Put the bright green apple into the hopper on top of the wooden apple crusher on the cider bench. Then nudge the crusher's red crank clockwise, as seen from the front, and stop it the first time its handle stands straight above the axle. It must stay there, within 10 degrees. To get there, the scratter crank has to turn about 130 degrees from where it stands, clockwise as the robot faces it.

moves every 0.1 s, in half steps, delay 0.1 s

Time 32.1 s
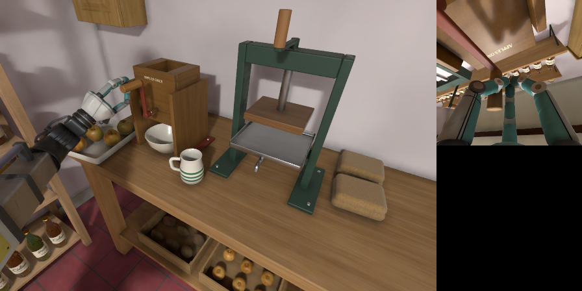C535 R427564424557458571437422504007t500488646i509506647m491507647e395590356

R451506469496496501500t500488500i511506500m489506500
R440508448494496503500t500491500i511506500m489505500
R435510431492494503500t500492500i510506500m489505500
R438512424492494503500t500491500i510505500m489505500
R450512425492494503500t500490500i510505500m490505500
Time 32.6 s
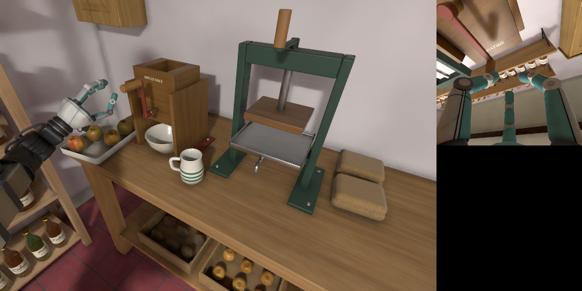C535 R414566413555462574438421505043t500470647i525515647m475515647e386590345

R462514439494494501500t500490500i510505500m490506500
R475510455496496501500t500489500i510506500m490506500
R484506474t500490500i510505500m491506500
Ri507504500
hold
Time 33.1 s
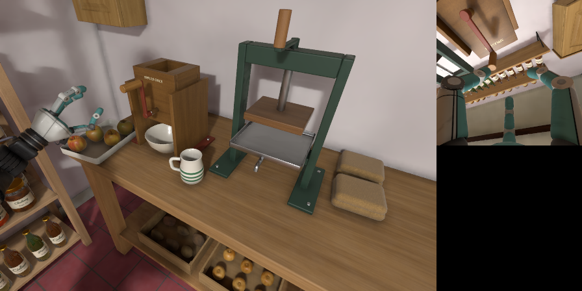C535 R406569401553465577439421506075t500454647i539522647m461523647e381590329

hold
hold
R500500498
hold
hold
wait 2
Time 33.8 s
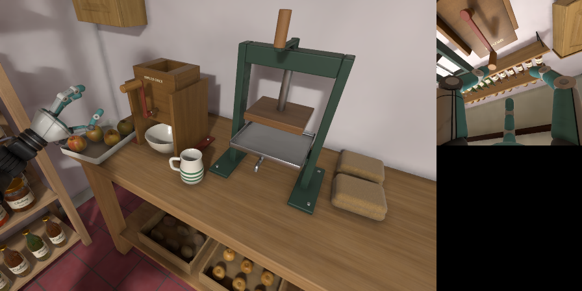C535 R406569401553465577439421506080t500452647i541524647m459524647e381590329

hold
hold
hold
hold
hold
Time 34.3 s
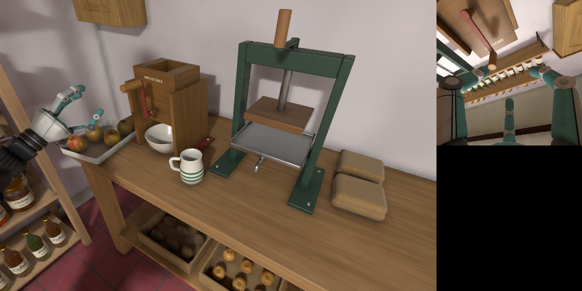C535 R406569401553465577439421506080t500452647i541524647m459524647e381590329

done
